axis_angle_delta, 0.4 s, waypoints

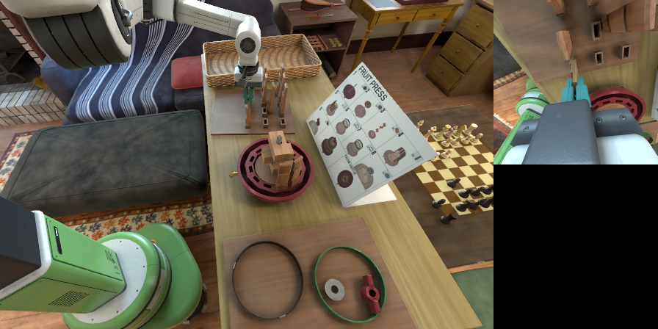R 722 119 151, 0 1 -100, 80 -61 0, 8. Base. Camera 330 -452 705, 32 48 -82, 82 -57 -1

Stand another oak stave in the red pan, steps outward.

position: 0.0 -0.2 4.4; rotation: 0.03 0.06 -1.00 1.5; gripper: 0.0
base: 0.0 0.0 0.0
